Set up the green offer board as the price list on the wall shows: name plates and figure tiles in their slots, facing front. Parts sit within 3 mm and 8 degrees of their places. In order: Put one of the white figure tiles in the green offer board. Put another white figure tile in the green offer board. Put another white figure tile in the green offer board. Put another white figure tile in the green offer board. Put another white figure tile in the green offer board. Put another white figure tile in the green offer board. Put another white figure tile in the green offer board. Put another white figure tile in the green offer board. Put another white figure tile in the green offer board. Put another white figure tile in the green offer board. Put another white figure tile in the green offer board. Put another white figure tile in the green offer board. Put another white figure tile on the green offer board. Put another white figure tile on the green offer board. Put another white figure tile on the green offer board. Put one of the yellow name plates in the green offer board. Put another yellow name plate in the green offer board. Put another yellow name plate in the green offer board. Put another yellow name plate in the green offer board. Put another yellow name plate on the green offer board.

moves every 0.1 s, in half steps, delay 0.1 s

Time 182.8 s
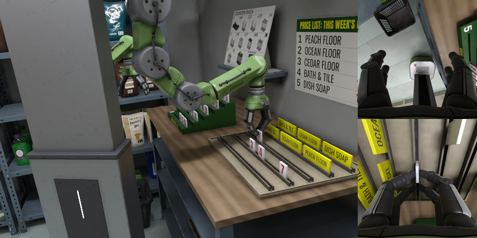C518 R569612529501600500403500477003t519491647i518510648m482507647r482492647e500563497 L431586639500600500598500481126t518574647i518426647m482426647r482574647e404536567

R499500498t500507497i500489495m500491496r500508496
Rt500512495i500484492m500486492r500513493
R499496498t500512495m500486492r500514493
R496488498i500484492
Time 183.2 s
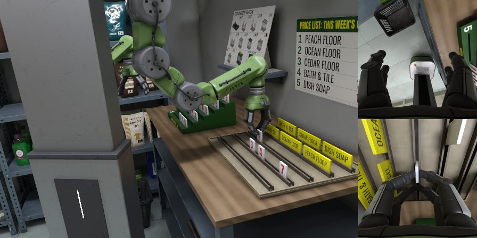C518 R569612529500600500403500477001t519492647i518509647m482505646r482493646e500563497 L431586639500600500598500481126t518574647i518426647m482426647r482574647e404536567

R496480498m500487493
R497466500
R500458500
R499470498
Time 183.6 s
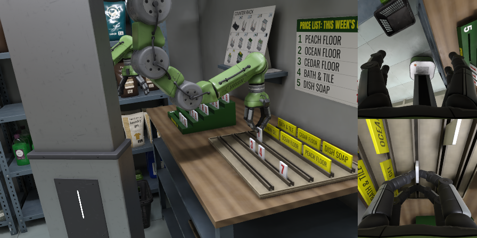C518 R569607529501600500403501477001t519492647i518508647m482504646r482493646e501561498 L431586639500600500598500481126t518574647i518426647m482426647r482574647e404536567

R498488497501500502500
hold
hold
hold
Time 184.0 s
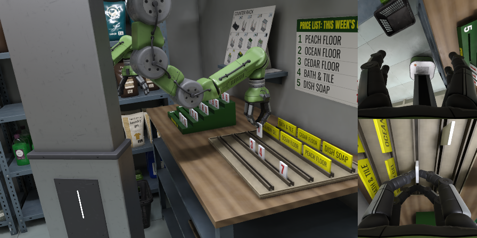C518 R569605529500600500403500477001t519492647i518508647m482504646r482493646e501560498 L431586639500600500598500481126t518574647i518426647m482426647r482574647e404536567

R497498500
R494492509
R488480528
R483468552
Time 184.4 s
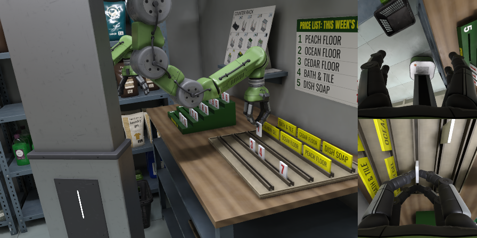C518 R568603532500600500403500477001t519492647i518508647m482504646r482493646e501560499 L431586639500600500598500481126t518574647i518426647m482426647r482574647e404536567

R477456571
R476448582500498500500
R473444589e515462541 Le501500502
R471444590
